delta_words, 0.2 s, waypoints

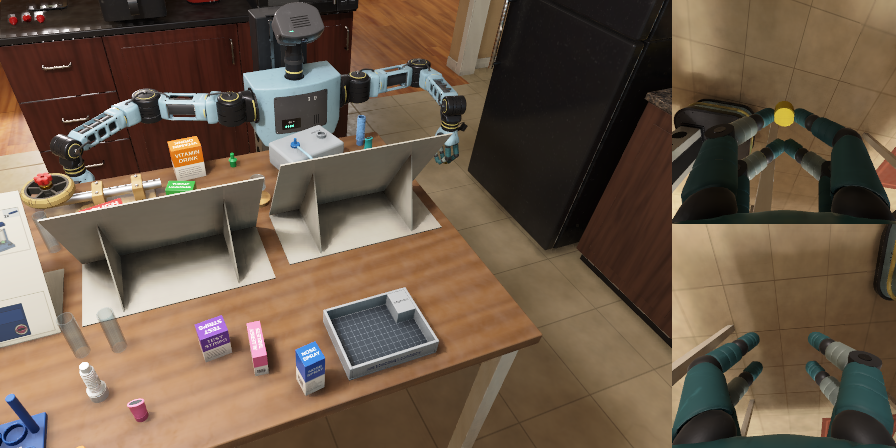R -771 1048 1244, 0 100 0, 96 0 28, 50, tips 19 -33 131, 19 33 131, -19 33 131, -19 -33 131. L 428 1026 1531, 0 100 -1, 57 0 -82, 16, tips 19 16 130, 19 -16 131, -19 -5 127, -19 6 127. Base. Camera 1731, 2 66 75, 100 -3 0

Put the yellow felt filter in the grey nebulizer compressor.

R right 1 up 4 near 1 open 1t500500500i500500500m500500500r500500500 L up 4 close 15t500487495i500520492m500508496r500492496 B500500500
